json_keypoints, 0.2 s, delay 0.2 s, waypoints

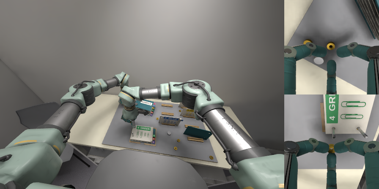R 431 128 89, 0 1 -100, -86 50 0, 11, tips 0 -14 132, 12 7 132, -12 7 132. L 639 221 40, -1 0 -100, -34 -94 0, 21, tips 0 18 132, 16 -9 133, -16 -10 132. Base. Camera 111 13 627, 74 11 -67, 15 -99 0
{"right": {"points": [430.2, 126.6, 209.3, 444.3, 119.6, 89.3, 417.1, 135.4, 89.4], "thumb": [0.0, -13.8, 132.1], "index": [11.7, 6.5, 132.1], "middle": [-12.2, 6.9, 132.3]}, "left": {"points": [639.4, 221.0, 160.1, 631.6, 201.8, 40.1, 645.6, 240.4, 40.0], "thumb": [0.0, 18.4, 132.4], "index": [16.0, -9.1, 132.9], "middle": [-16.2, -9.6, 132.5]}, "base": [0.0, 0.0, 0.000]}

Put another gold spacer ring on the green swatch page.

{"right": {"points": [425.9, 108.6, 219.0, 434.3, 103.5, 98.9, 417.0, 113.6, 99.0], "thumb": [0.0, -12.2, 130.8], "index": [8.0, 4.3, 129.0], "middle": [-9.2, 5.8, 130.8]}, "left": {"points": [641.8, 219.7, 159.5, 634.8, 200.6, 39.5, 648.6, 239.0, 39.5], "thumb": [0.0, 17.5, 132.4], "index": [15.4, -8.8, 132.8], "middle": [-16.3, -9.5, 132.4]}, "base": [0.5, 0.1, 0.000]}
